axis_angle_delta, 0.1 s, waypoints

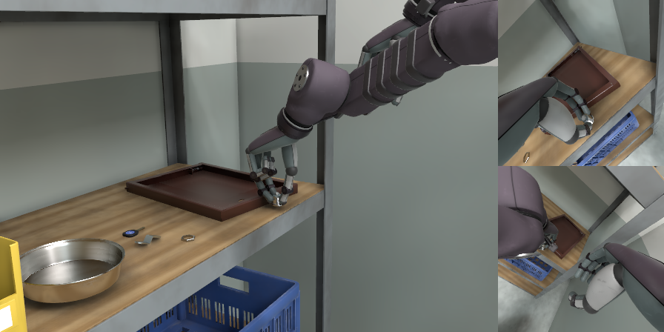R 521 -49 205, 0 0 -100, 100 0 0, 29, tips 15 20 139, 21 64 140, 4 64 140, -12 66 136, -27 68 121. L 678 95 25, 1 0 -100, -98 19 -1, 10, tips 16 -27 140, 24 -54 140, 6 -51 140, -9 -37 57, -23 -36 52. Camera 179 945 341, 53 -81 -25, -84 -55 -2

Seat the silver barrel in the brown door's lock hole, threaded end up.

right position: 0.1 0.1 0.0; rotation: -0.08 -0.93 0.35 0.1; gripper: 3.0; thumb: 0.0 -0.1 0.0; index: 0.0 0.0 0.0; middle: 0.0 0.0 0.0; ring: 0.0 0.0 0.0; little: 0.0 0.0 0.0
left position: -0.1 0.0 -0.4; rotation: 0.24 0.50 -0.83 0.9; gripper: 0.0; thumb: -0.1 -1.0 -0.2; index: -0.1 0.4 -0.2; middle: -0.1 0.2 0.0; ring: 0.0 0.0 0.0; little: 0.0 0.1 0.0
